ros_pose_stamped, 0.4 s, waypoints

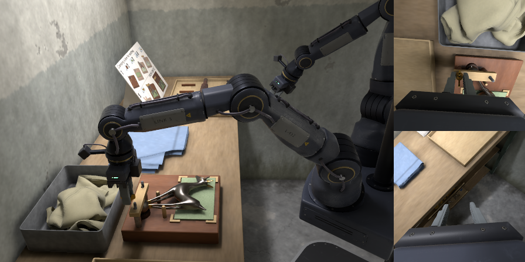R 452 -107 156, 52 10 -85, -5 -99 -14, 50. L 432 640 149, 1 0 -100, 59 -81 0, 18. Base. Camera -190 1022 731, 60 -64 -49, -75 -67 -5
right_pose: {position: {x: 0.4517, y: -0.1071, z: 0.1562}, orientation: {x: -0.961, y: 0.044, z: -0.267, w: 0.063}}
right_gripper: {position: 0.0501}
left_pose: {position: {x: 0.4325, y: 0.6399, z: 0.1491}, orientation: {x: -0.950, y: -0.311, z: -0.003, w: 0.001}}
left_gripper: {position: 0.0175}
base: {forward: 0.0000, left: 0.0000, turn_left: 0.000}

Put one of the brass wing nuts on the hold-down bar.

right_pose: {position: {x: 0.4517, y: -0.1072, z: 0.1562}, orientation: {x: -0.961, y: 0.044, z: -0.267, w: 0.063}}
left_pose: {position: {x: 0.4246, y: 0.6332, z: 0.1477}, orientation: {x: -0.949, y: -0.315, z: -0.003, w: 0.001}}
left_gripper: {position: 0.0000}
base: {forward: -0.0001, left: 0.0001, turn_left: 0.000}
